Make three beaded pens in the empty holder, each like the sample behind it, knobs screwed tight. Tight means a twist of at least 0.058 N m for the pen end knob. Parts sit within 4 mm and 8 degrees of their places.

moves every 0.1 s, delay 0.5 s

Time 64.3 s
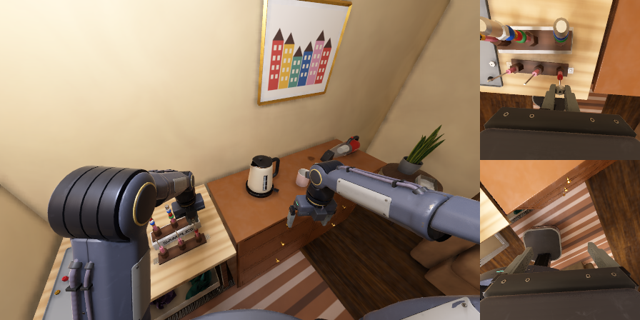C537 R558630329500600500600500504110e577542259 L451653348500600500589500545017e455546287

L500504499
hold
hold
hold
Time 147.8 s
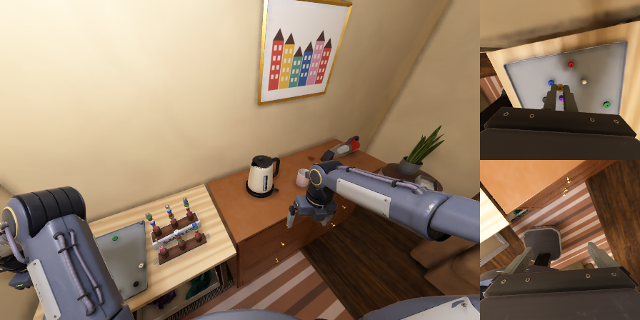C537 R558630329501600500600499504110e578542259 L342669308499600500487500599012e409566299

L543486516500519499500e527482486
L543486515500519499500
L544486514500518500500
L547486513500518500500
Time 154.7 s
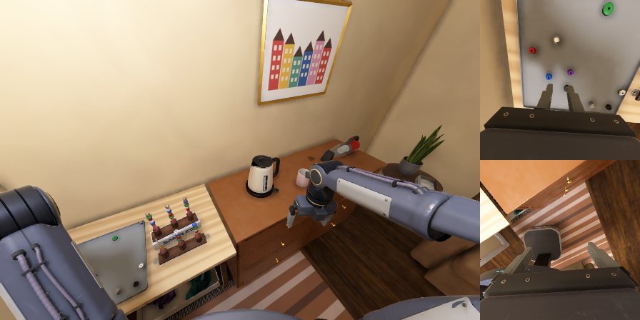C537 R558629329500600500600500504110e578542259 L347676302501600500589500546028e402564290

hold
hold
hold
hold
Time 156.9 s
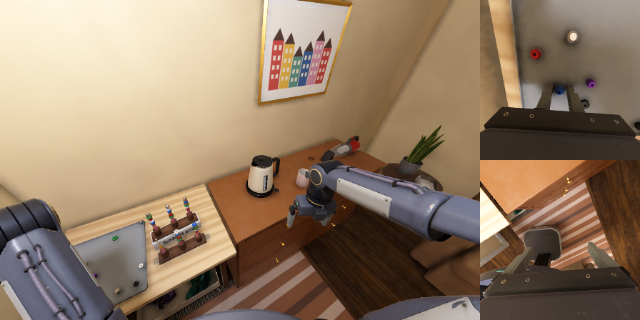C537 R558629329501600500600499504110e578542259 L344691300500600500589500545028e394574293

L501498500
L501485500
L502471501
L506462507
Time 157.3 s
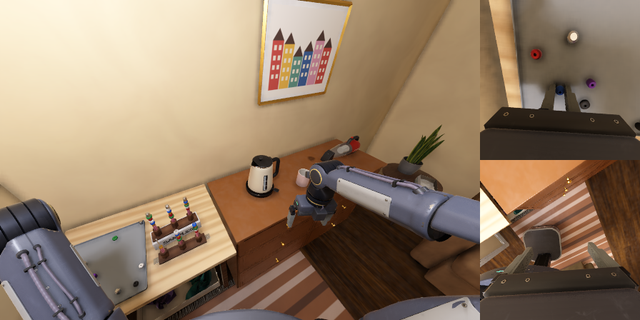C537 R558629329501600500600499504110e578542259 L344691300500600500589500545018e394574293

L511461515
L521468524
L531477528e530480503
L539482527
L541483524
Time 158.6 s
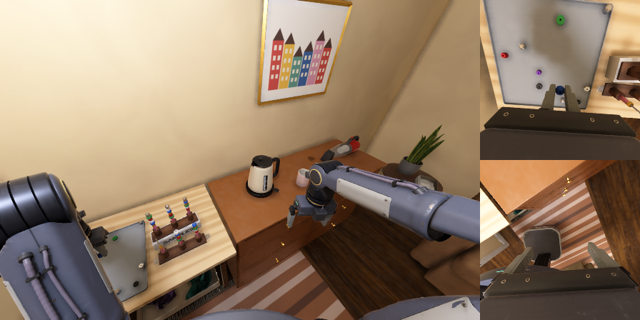C537 R558630329501600500600499504110e578542259 L374661321500600500589500545018e423550286

L548489508
L545494506
L534506504
L521515502
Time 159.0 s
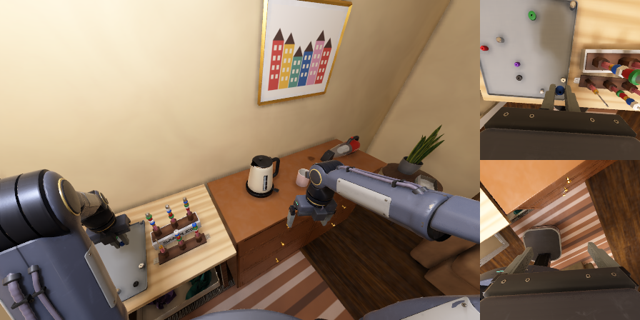C537 R558630329501600500600499504110e577542259 L394653327500600500589500545018e433544280

L509512501500500499500
L502504500
L500501499
hold
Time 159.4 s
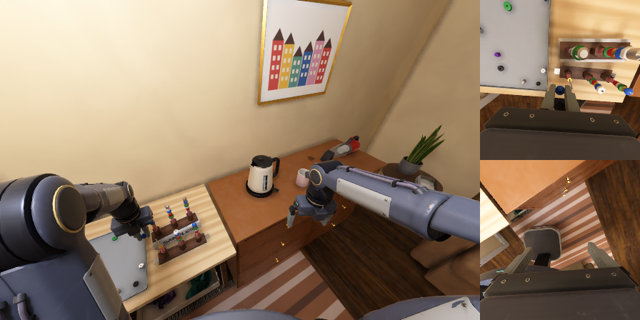C537 R558630330500600500600499504110e577542260 L414649331500600500589500545018e440542276

hold
hold
hold
L499502500
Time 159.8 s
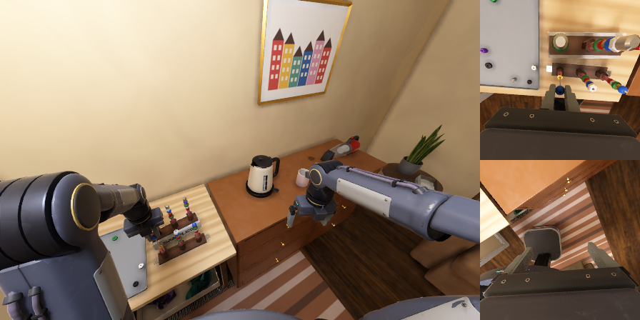C537 R558630329500600500600500504110e577542259 L418652331500600500589500545018e441542278

hold
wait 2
L500502499
L500503498
L500505498500500501500
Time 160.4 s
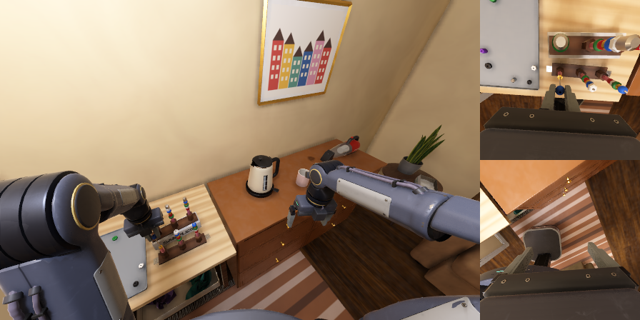C537 R558630329500600500600500504110e577542259 L418653331500600500589500545018e441543278

L500505499
L500505499
L500505499
L500504499
hold
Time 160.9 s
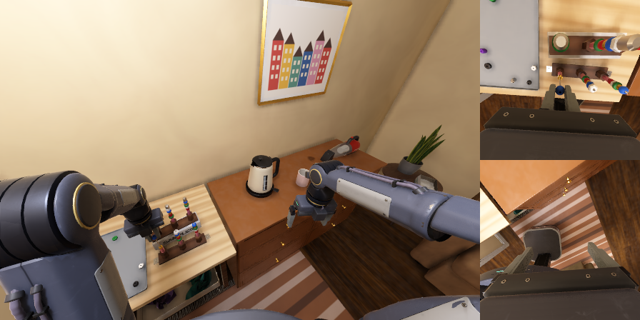C537 R558630329500600500600500504110e577542259 L418654331500600500589500545018e441543279

hold
L500501500
hold
L500506499
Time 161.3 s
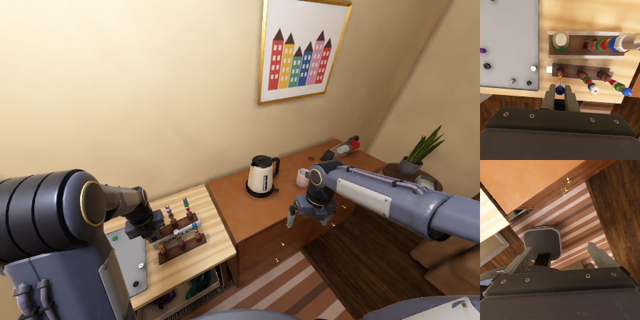C537 R558630329500600500600500504110e577542259 L418655331500600500589500545018e442543280

L500515499
L500522499
L500524499
L500523499500500499500
L500521499
L499514500500500500510
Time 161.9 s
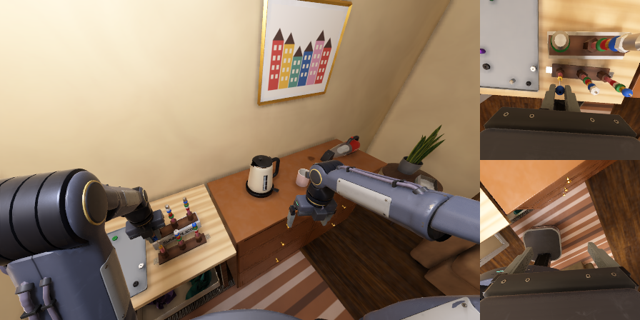C537 R558630329500600501600500504110e577542259 L418657331500600500589500545018e442544283

L500506499500500500508
L500502499
L500501499501500500500
hold
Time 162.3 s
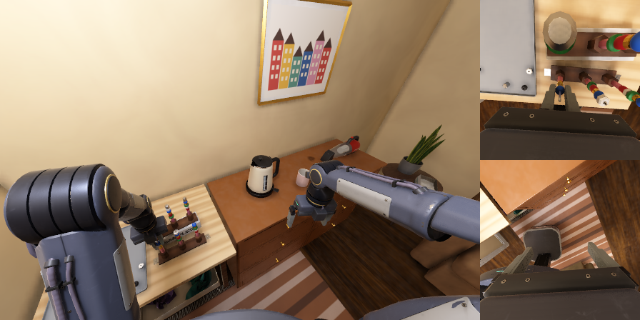C537 R558630329500600501600500504110e577542259 L418667331500600500589500545018e441548290

hold
L500492499
L500476499
L500463499500502500500e505484469
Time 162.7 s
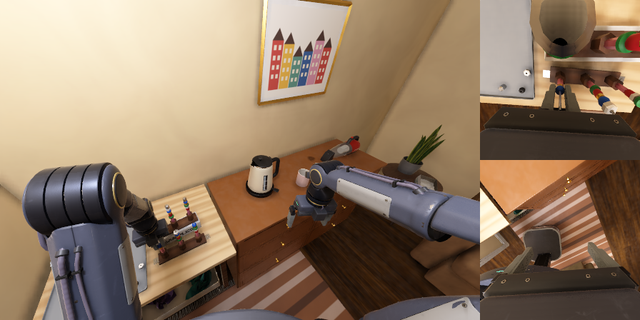C537 R558630329500600500600500504110e577542259 L418670331500600500589500545020e440549291

L499456499500504500500
L497457500500508500500
L494464500499514500500
L488476499499517500500
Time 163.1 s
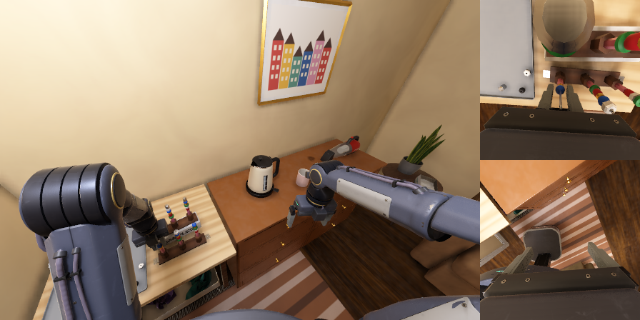C537 R558630329500600500600500504110e577542259 L418667331500600500589500545026e441546287

L481487499500518500500
L478498497500519500500
L479508496500519500500
L482513494500518500500
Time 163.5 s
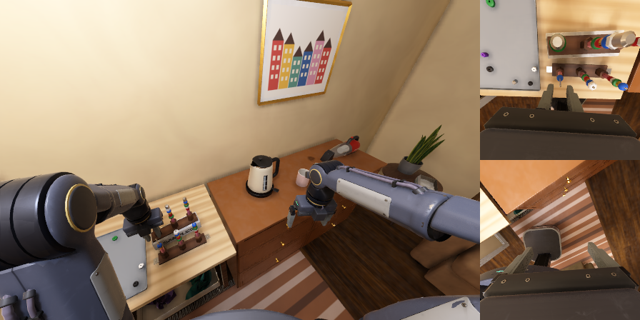C537 R558630329500600500600500504110e577542260 L417648331500600501593499536026e439541273

L485516493500518500500
L488518492500519501500
L489519493501519501500
L490519493501519500500
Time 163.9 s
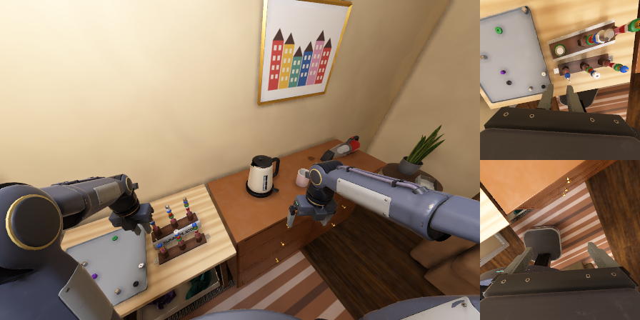C537 R558630330500600500600500504110e578542260 L409643331501600500600499509026e433541272

L492520492500518500500
L493520492500518500500
L494520492500518500500
L495521492500518500500
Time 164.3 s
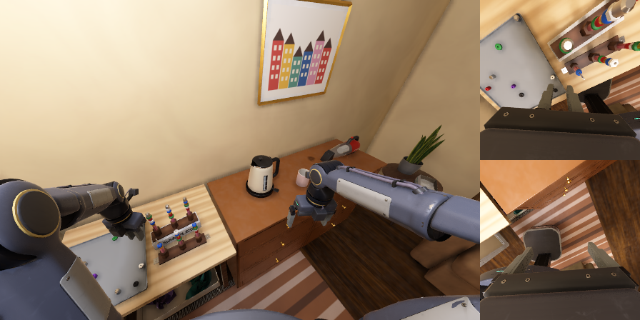C537 R558630329500600500600500504110e578542259 L403650328500600499598500480026e430543275

L496522493501519500500
L496524493501519500500
L497524493500518500500
L498525494500518501500
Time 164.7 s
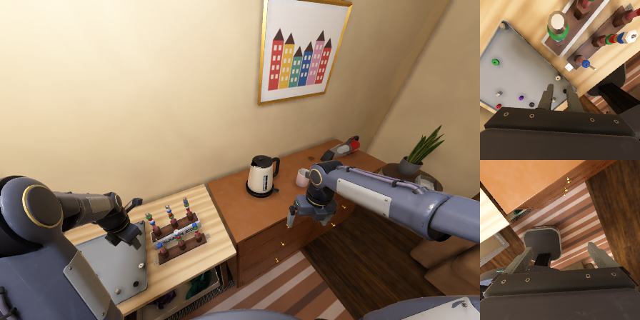C537 R558630329500600500600500504110e577542259 L399659325500600500589499454026e426545279

L498528495500518501500
L499528496500516500500
L499524497501513500500e493510512
L500517498501509500500e496506508
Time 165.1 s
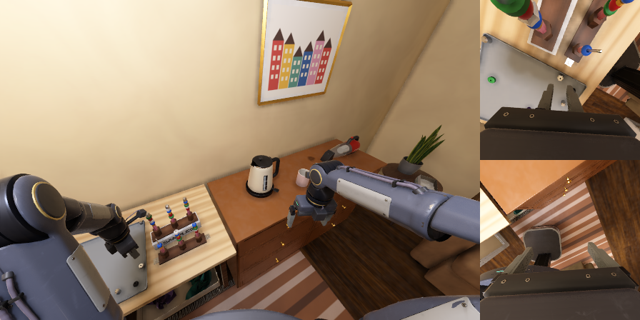C537 R558630329500600500600500504110e578542259 L397669322501600500572499431026e421549284

L500508499
hold
hold
L500508499500499500500
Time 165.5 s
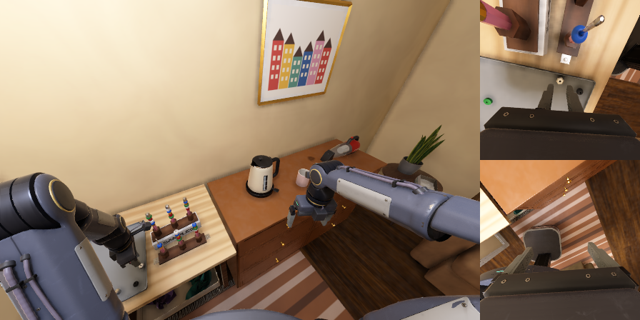C537 R558630329500600500600500504110e578542259 L397680320500600499552499415026e417555290

L500516499500498500500
L500518499500498500500
L500517499
L501510499
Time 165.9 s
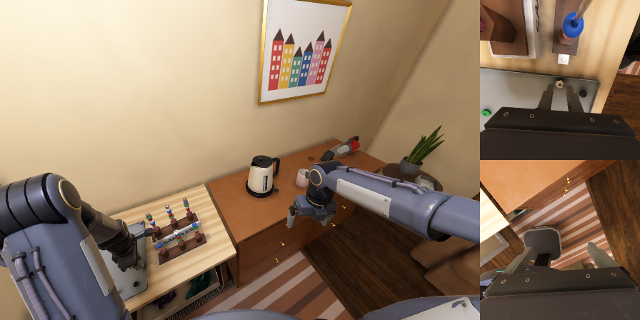C537 R558630329500600500600500504110e578542259 L396684320500600500547500412026e416556292

hold
hold
L500501499500499500474
hold
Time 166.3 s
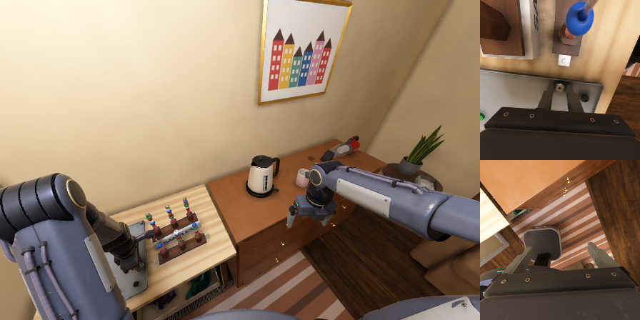C537 R558630329500600500600500504110e578542259 L396690320500600500549500413026e414561296

hold
hold
hold
hold
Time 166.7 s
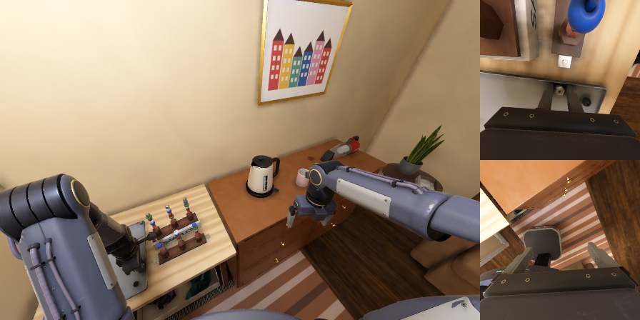C537 R558630329500600500600500504110e578542259 L397691320500600500549500413026e413561297

L501498499
L501484499
L500470500500498500500
L500467500500491500500
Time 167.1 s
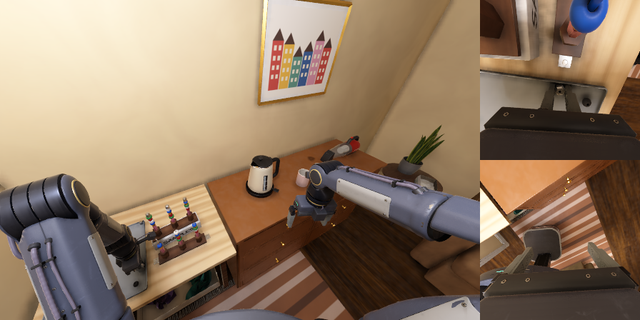C537 R558630329500600500600500504110e578542259 L397691320500600500550500413019e413561297

L501471501500485500500
L502475503500482500500
L502478504500481500500
L502481505500482500500
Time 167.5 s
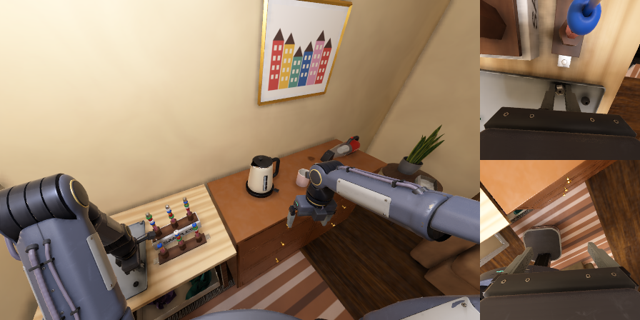C537 R558630329501600500600499504110e578542259 L397686320500600500550500414019e416556292

L503482506500482500500
L505484507500481500500
L505485507500481500500e514493494
L506485507500482500500e514494495
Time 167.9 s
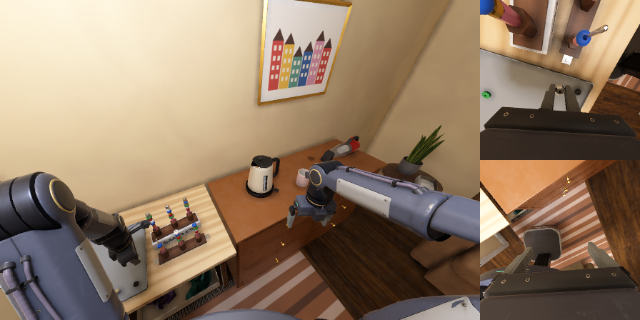C537 R558630329501600500600499504110e578542260 L397673321500600500569500427019e422550285

L507486507500482500500
L508487507500482500500
L509488507500482500500
L511487507500481500500
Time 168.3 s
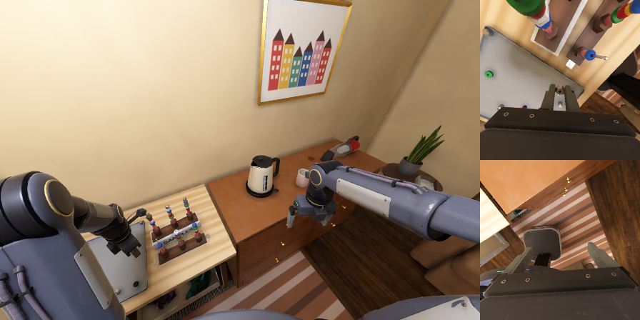C537 R558630329501600500600499504110e578542260 L399665324500600500587500450019e427547283

L511488506500482500500
L512488505500482500500
L513488504500482500500
L515488504500481500500
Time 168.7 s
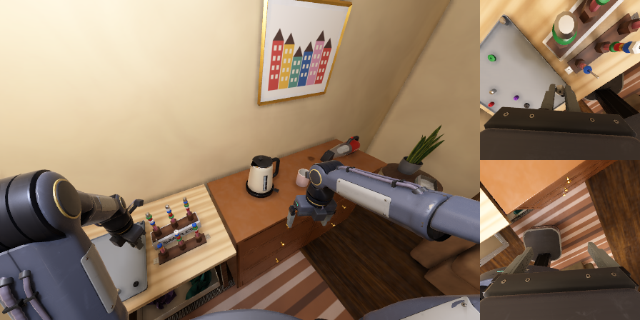C537 R558630329500600500600499504110e578542260 L402659328500600500597500476019e432545281

L517490502500482499500
L519495500500481499500e516497494
L520501498500482500500
L514509499500485500500
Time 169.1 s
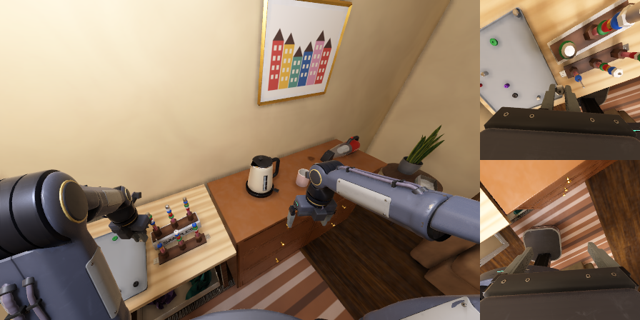C537 R558630329500600500600499504110e578542259 L407653330500600500600500504019e437543279

L506514498500489500500
L502511499500494500500
L500504499
hold
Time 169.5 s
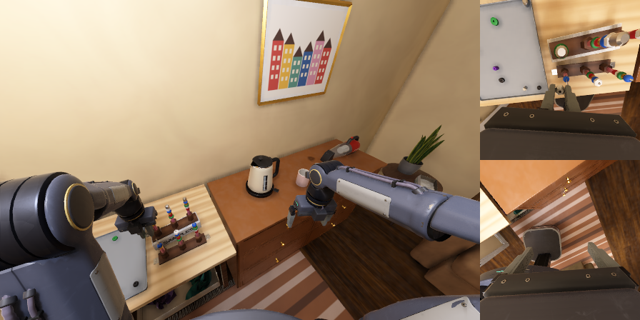C537 R558630329501600500600499504110e578542259 L415649331500600500595500533019e443542277

hold
L500501499
L500503499
L500504499
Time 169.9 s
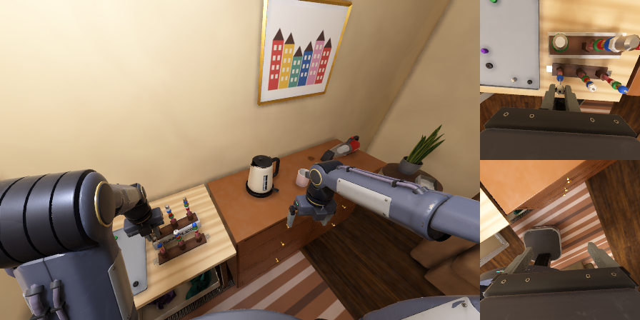C537 R558630329500600500600500504110e577542259 L418653331500600500589500545019e445543280

L500505499
L501506499
L500506499
L500505499
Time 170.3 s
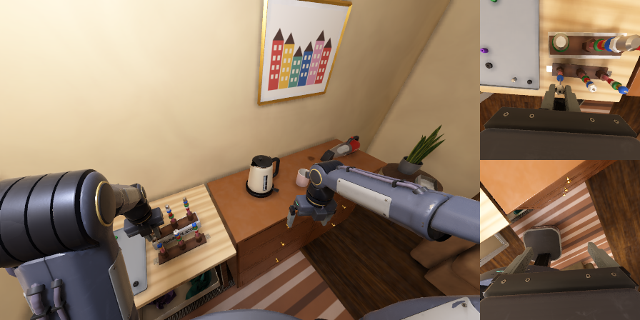C537 R558630329500600500600500504110e577542259 L418653331500600500589500545019e445543280

hold
hold
hold
hold
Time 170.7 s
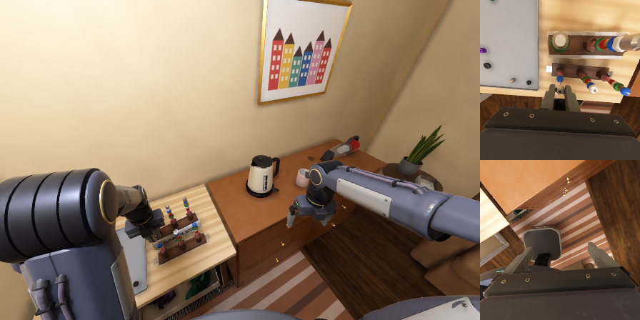C537 R558630329500600500600500504110e577542259 L418655331500600500589500545019e445544282

L500507499501496500500
L500514499501491500500
L499518499500487500500
L499520500500485500500
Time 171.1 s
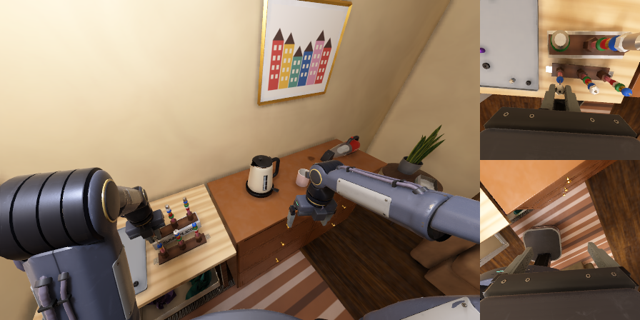C537 R558630329500600500600500504110e577542259 L418656331500600500589500545019e445544282

L500517500501487500500
L500512499501491500510
L500506499500496500506
hold
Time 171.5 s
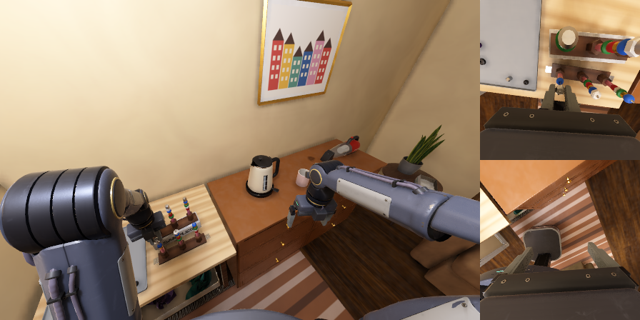C537 R558630329500600500600500504110e577542259 L418660331500600500583500556019e446546286

L500501499
L500498499
L500484499
L499469499
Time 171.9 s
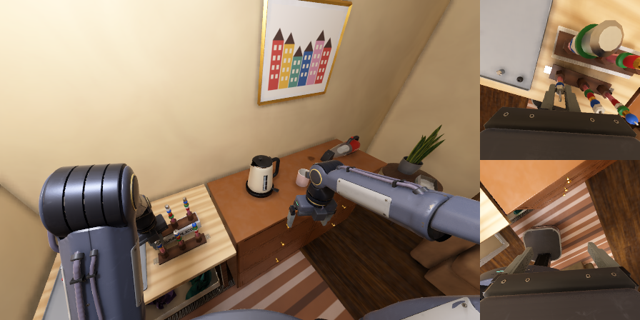C537 R558630329500600501600500504110e577542259 L418666331500600500574500567019e448548290

L496459498e503485468
L489458497500502500500e498487469
L472475495500503500500e486493483
L456499491500504500500e477501501
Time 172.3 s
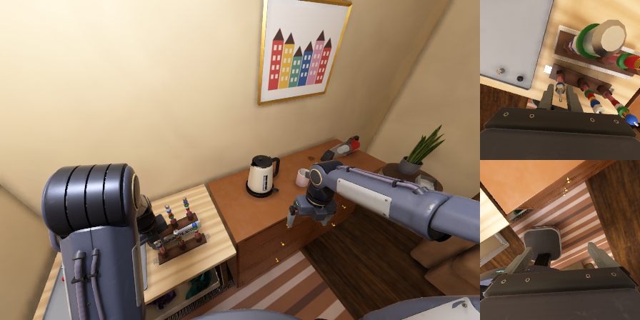C537 R558630329500600500600500504110e577542259 L418662331500600500574500567025e448547288

L450514489500505500500e474507512
L450520489500505500500
L451521489500505500500
L451521488500506500500
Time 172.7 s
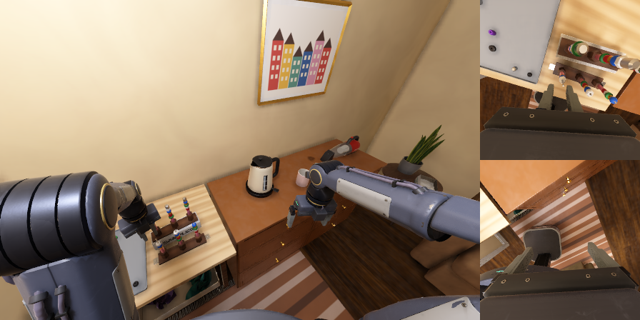C537 R558630330500600501600500504110e577542260 L412647330500600501576500565025e445542278

L452520488500506501500
L451520488501506501500
L450519488501506500500
L450518487500505500500
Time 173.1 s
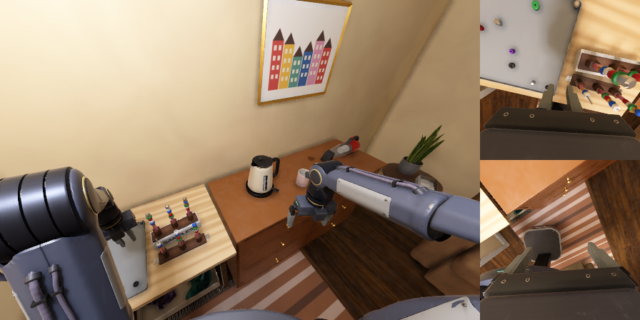C537 R558630329500600501600500504110e577542259 L390654326501600500581499559025e433546285

L451516486500505501500e472521510
L452515486501504501500e472522508
L451516486501503501500
L452517486500503500500
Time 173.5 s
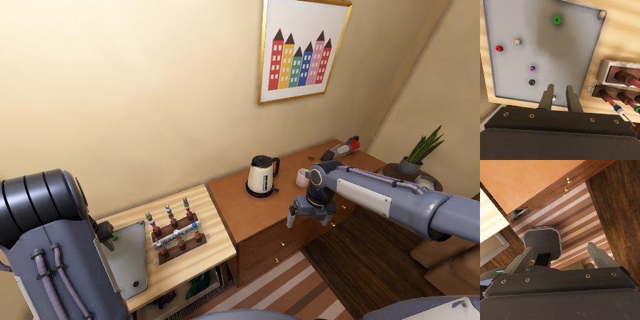C537 R558630329500600501600500504110e578542259 L369663321501600500586499551025e419554291

L454520486
L456523486
L469526490
L484525494
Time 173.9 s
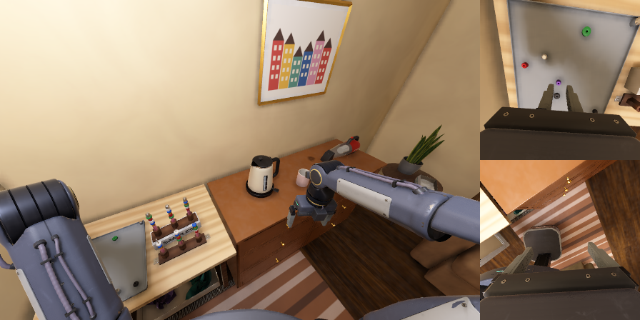C537 R558630329500600501600500504110e578542259 L346670315501600501589499546025e406565296

L495516498
hold
hold
hold
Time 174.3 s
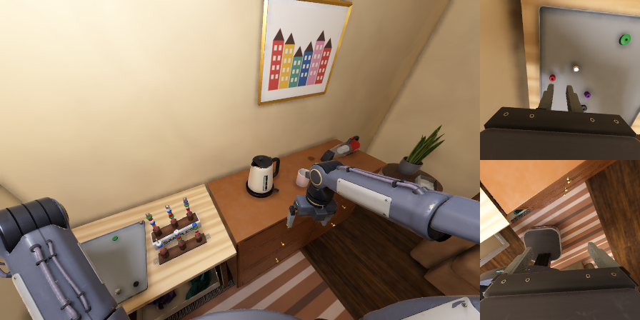C537 R558630329500600501600500504110e578542259 L329680310501600500590499544025e392579296

hold
hold
L501499499
L502499499
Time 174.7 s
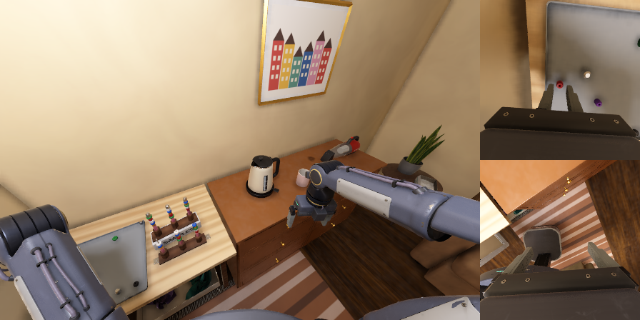C537 R558630329501600500600499504110e578542259 L327684310501600500590499544025e390582296

hold
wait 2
L501508499500500501500
L501516499
L500519499
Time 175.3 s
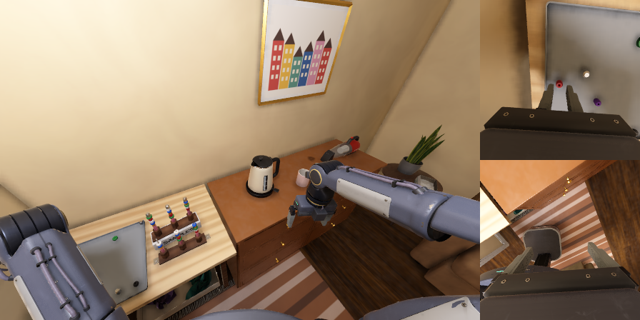C537 R558630329501600500600499504110e578542259 L327683310501600500590499544025e390582296

L500516500
L501509499
hold
L501501499
L501501499500500500475
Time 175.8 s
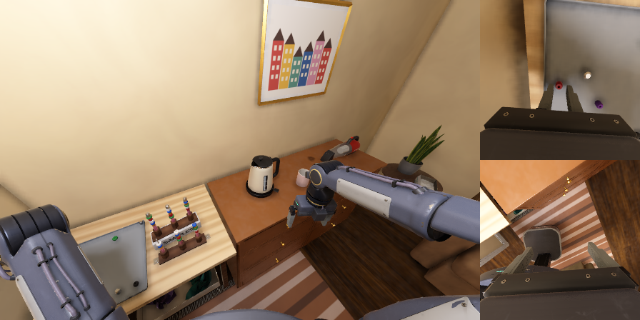C537 R558630329501600500600499504110e578542259 L327688310500600500590500544025e389585297

hold
L500500499
hold
hold
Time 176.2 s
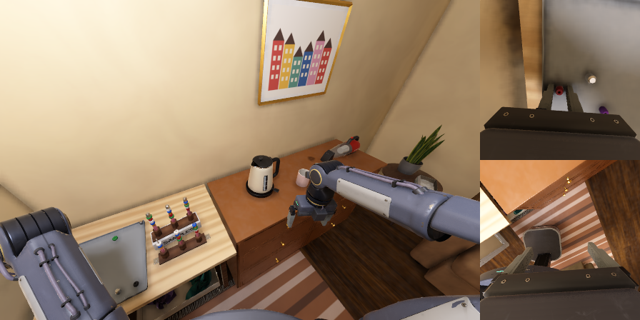C537 R558630329501600500600499504110e578542259 L327691310500600500590500544025e389586297

hold
L501498499
L501485499
L503471500
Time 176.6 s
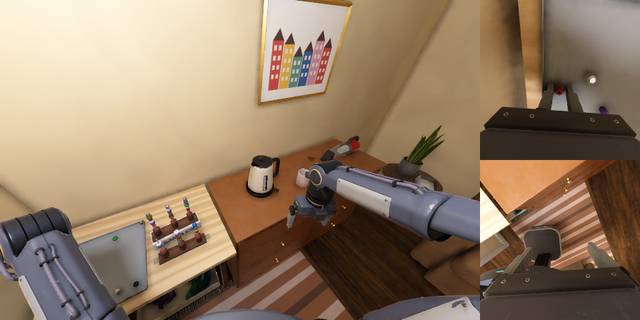C537 R558630329501600500600499504110e578542259 L327691310500600500590500544016e388586297

L513463502e520470498
L525462504
L536469506
L544478507
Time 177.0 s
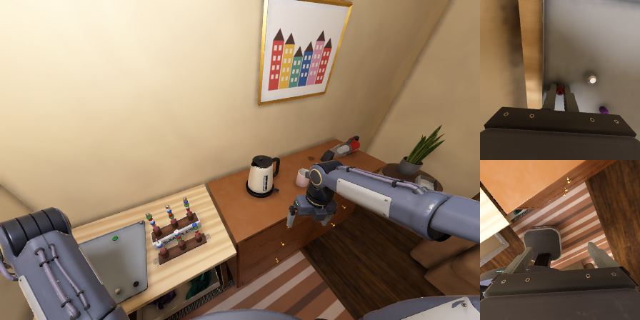C537 R558630329501600500600499504110e578542259 L327690310500600500590500544015e389584297

L547485508
L549487509
L548489509
L548489509e532477492
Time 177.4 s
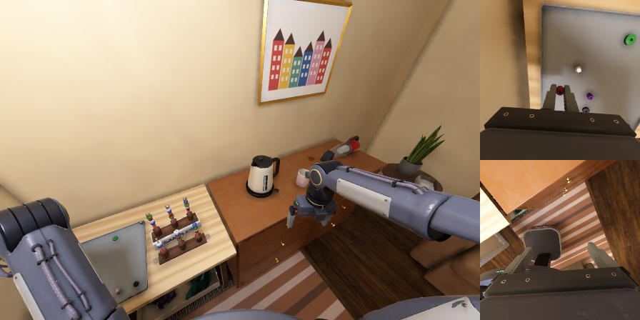C537 R558630329501600500600499504110e578542259 L335674311499600500590500544015e399570295

L548489509
L549488510
L547487510
L547487510
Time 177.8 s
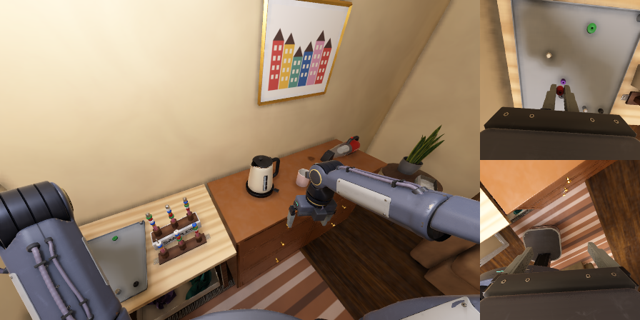C537 R558630329501600500600499504110e578542260 L355667315500600500590500544015e412558292

L546486510
L546484511e527487483
L545483512
L545483512
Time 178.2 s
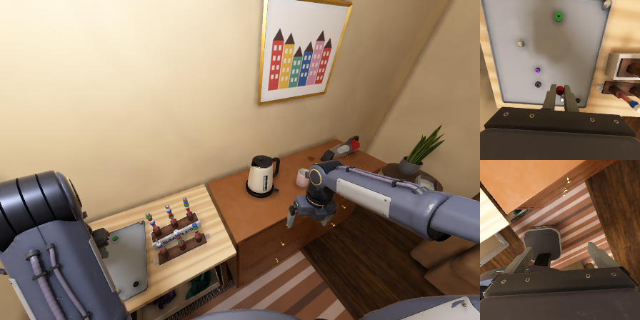C537 R558630329501600500600499504110e578542259 L376662319499600500590500544015e425549287

L544485513
L542489513
L530502510
L516515505
